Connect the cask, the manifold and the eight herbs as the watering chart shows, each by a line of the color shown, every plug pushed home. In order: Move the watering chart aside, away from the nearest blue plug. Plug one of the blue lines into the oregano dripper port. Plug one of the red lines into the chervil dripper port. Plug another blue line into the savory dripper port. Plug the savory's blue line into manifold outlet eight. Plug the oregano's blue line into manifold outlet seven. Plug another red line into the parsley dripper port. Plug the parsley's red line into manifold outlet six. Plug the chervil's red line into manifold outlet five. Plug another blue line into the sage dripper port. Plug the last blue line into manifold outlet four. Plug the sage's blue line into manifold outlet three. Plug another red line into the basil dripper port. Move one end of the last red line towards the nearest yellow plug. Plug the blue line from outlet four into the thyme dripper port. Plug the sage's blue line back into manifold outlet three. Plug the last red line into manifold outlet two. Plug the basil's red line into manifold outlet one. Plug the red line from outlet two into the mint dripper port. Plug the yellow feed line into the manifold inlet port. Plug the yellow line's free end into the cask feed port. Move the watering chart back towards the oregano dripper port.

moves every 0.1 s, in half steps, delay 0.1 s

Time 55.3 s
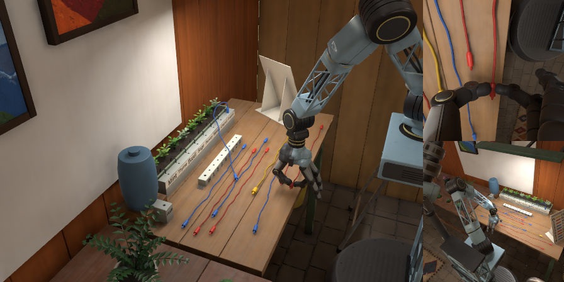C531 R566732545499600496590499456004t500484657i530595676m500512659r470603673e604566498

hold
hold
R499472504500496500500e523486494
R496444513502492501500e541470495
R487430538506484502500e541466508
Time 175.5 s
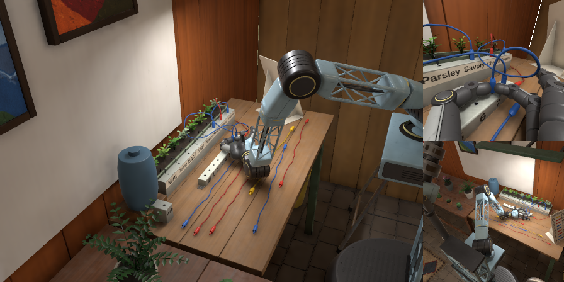C531 R515730629472507596596499528005t500483658i530595676m500511660r470594677e560617530

Rt500499500m500501500
R501502502501502504500t500498500m500501500
R501498504495502503500t500494500i500502499m500506500r500503499
R500494508488500499500t500491501i500515492m500510500r500513494
R499488510483500495500t500494500i500517491r500523487
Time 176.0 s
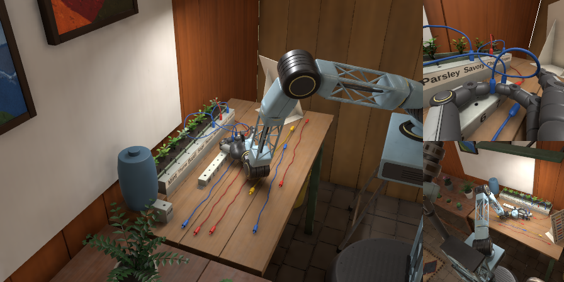C531 R515730629472508596596500528010t500481658i530596676m500514660r470593677e560616531

R499486510483500495500t500498500i500519487m500504500r500524484
R498490506488500497500t500502500i500514490r500516489
Rt500502500i500512491m500499500r500510492
Rr500505496
Ri500503497r500503497
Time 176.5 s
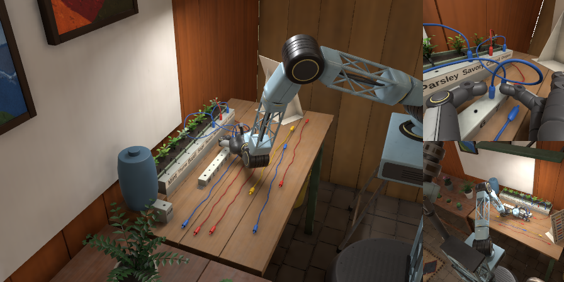C531 R514728631473519594596500528021t500477658i530621660m500521660r470621660e563607535

Rt500501500m500498500r500502498
Rt500504500m500495500
Rm500495500
Rt500504500m500495500
Rt500504500m500495500
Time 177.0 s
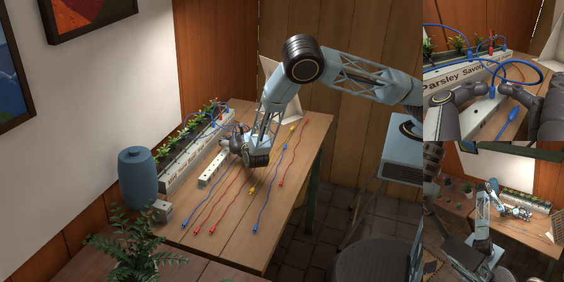C531 R514728631473519594596500528014t500479658i530621661m500517660r470624657e563607535

Rt500499500m500495500
Rt500499499m500499499
Rt500504497i500502498m500492495r500497503
Rt500511494i500498501m500485490r500494505
Rt500514492i500495504m500480487r500493506
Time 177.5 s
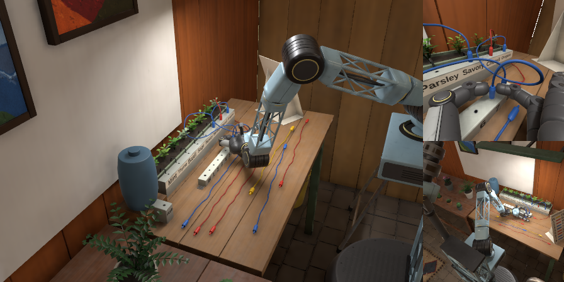C531 R514728631473519594596500528009t500480657i530620661m500513660r470624657e563607535

Rt500513493i500494505m500481488r500492506
Rt500513494i500495503m500480489r500492506
Ri500496502r500492506
Ri500497502m500480488r500492505
Ri500492505r500492505
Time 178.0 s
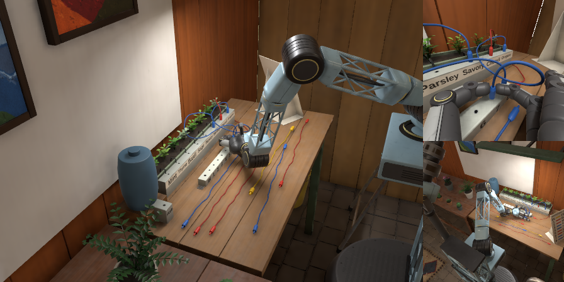C531 R514728631473519594596500528006t500483657i530610669m500512659r470612667e563607535

Ri500492505r500492505
Ri500495503r500492505
R502504501t500513493i500497501m500478487r500492504
R502510501
R500514500i500497501
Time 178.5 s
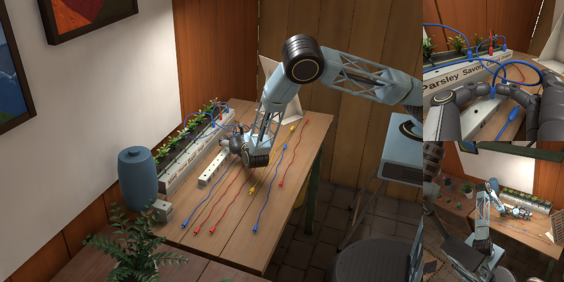C531 R514728631473519594596500528006t500483657i530602673m500512659r470600674e563607535

R500516500i500496502r500497501
R500520500i500495502
R502520501
R502516499
hold
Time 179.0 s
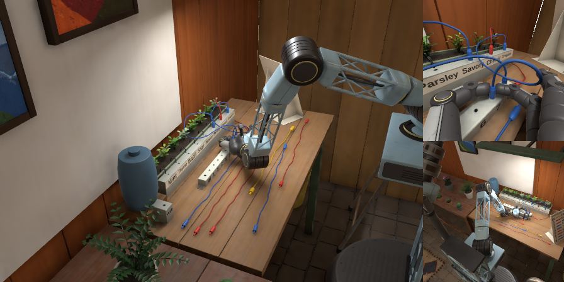C531 R514729631473519594596500528006t500483657i530596676m500512659r470595676e562608535

hold
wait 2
R502508499t500512494i500502499m500481489r500503499
R502502499t500505497i500513493m500492494r500513493
R502500499t500497500i500520488m500504499r500522487
R504500495t500495501i500524484m500508501r500519488
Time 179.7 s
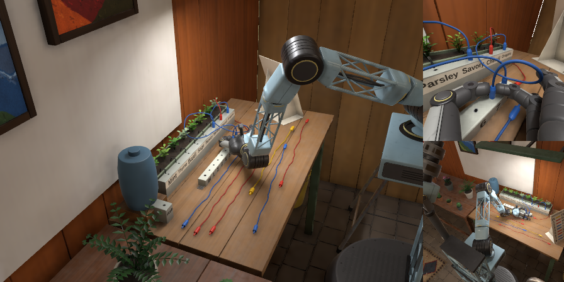C531 R514729631473520594596500528006t500482657i530599674m500512659r470599674e562608536

R508488479498502499500t500495501i500518487m500509501r500515489
R512472460492504500500t500496501r500511492e522456475
R517456441481508501500m500502501e541424468
R523452430472512502500t500499500e555400483
R523450428464514502500t500501500m500499500e566386511
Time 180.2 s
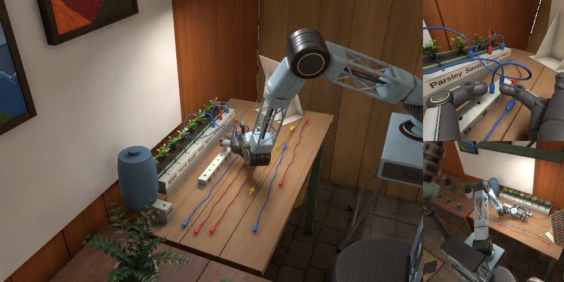C531 R517725624475525593597502525021t500477658i530624657m500521660r470623658e567599531

R527452431460516503500t500501500e572386525
R531460430455518503500
R541474424449520504500
R552488423445520503500
R559504426443520502500
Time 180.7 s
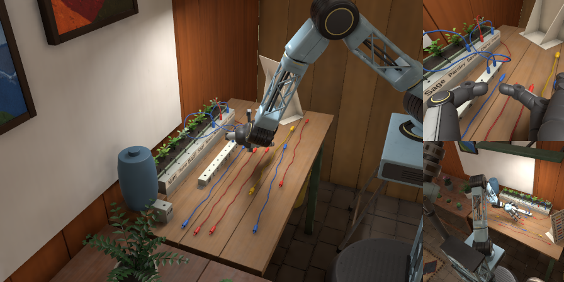C531 R525715604486556581599511509020t500477658i530624657m500521660r470624657e585572537

R563516429441520501500
R562524433440520499500
R560524436442520500500
R555522439446520499500
R553520441451518498500
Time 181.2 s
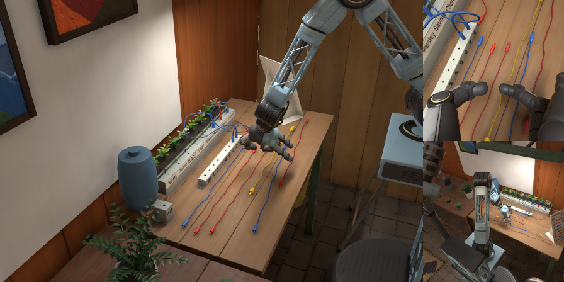C531 R540719585495588547598513486020t500477658i530624657m500521660r470624657e600557552

R549514441454516499500
R549510439457516498500
R546508436459516498500
R547512433460516501500
R541520439466516501500
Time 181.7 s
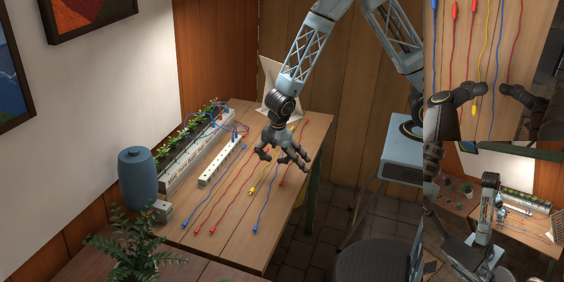C531 R553723568500599512595504468020t500477658i530624657m500521660r470624657e609553570

R526534460479510500500
R511542484e473528536
R502530494496500501500
R502510501
hold
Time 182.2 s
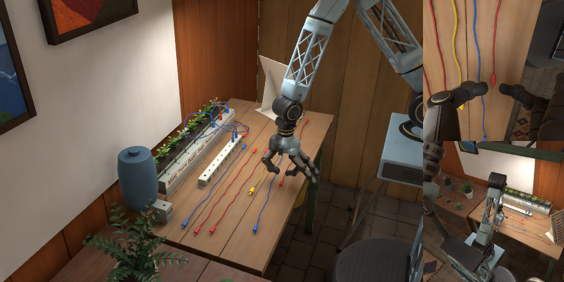C531 R559730559500600497592499461020t500477658i530624657m500521660r470624657e607556579

hold
hold
hold
hold
R499524496498502499500e480518513
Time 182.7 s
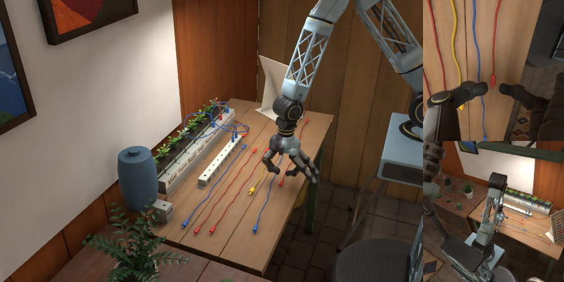C531 R559730559499600497592500461020t500477658i530624657m500521660r470624657e607557579

R500546492e459534511
R500552494
R499538496
R500526500
R499520502
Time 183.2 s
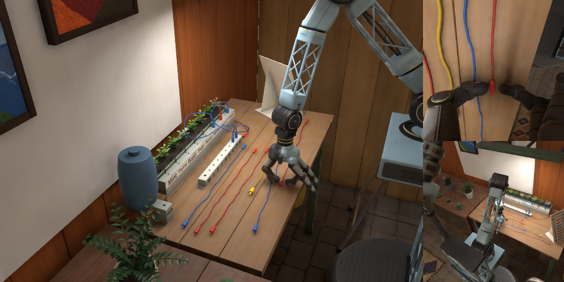C531 R559740558500600496592499460020t500477658i530624657m500521660r470624657e599563580

R500512500
hold
hold
Rt500502501m500497501
Rt500504501m500496501
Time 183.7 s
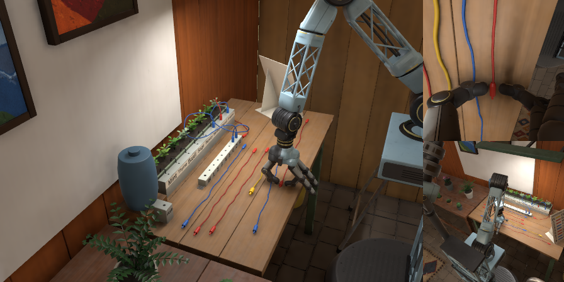C531 R559741558499600496592499460019t500478657i530624657m500520659r470624657e597564579

R502504501m500496501
Rt500504500m500495500
Rt500504500m500495500
Rm500495500
Rt500501500m500497499
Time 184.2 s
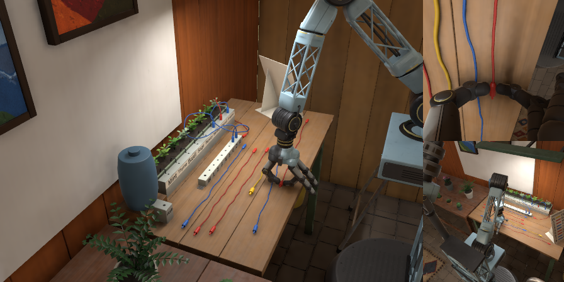C531 R559741558499600496592499460009t500482658i530624657m500514660r470624657e597564579

Rt500506497i500495504m500489494r500495504
Rt500512493i500493506m500481488r500493506
Rt500513493i500492506m500479487r500492506
Rt500513493i500492506r500492506
Ri500492506m500480488r500492506
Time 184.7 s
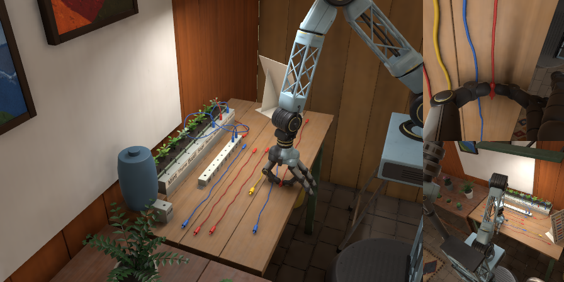C531 R559741558499600496592499460005t500483657i530617663m500511658r470617663e597564579

Rt500513493i500492505r500492505
Ri500492505r500492505
Ri500492505r500492505
Ri500492505r500492505
R502498499i500492505r500492505
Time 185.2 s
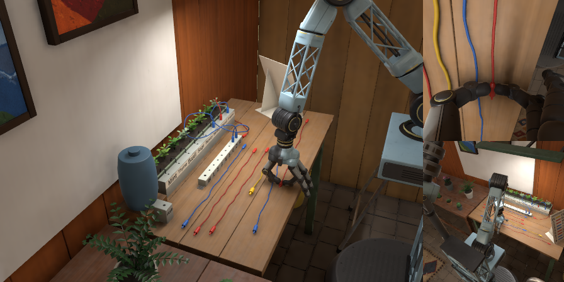C531 R559741558499600496592499460004t500483657i530605671m500511658r470605671e597564579

R502492501i500492504r500492504
R502482501
R500472500
R500464500t500513493i500498501r500498501
R500458500
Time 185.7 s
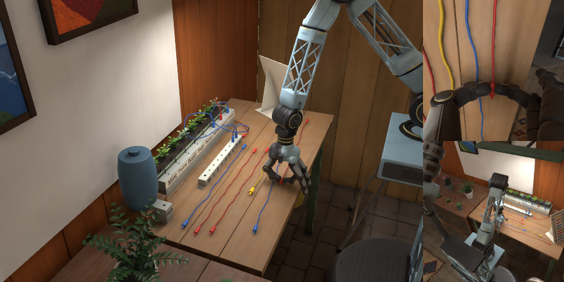C531 R559737558499600496592499460004t500483657i530596676m500511659r470596676e600562580

R500466500
R500482500
hold
hold
hold
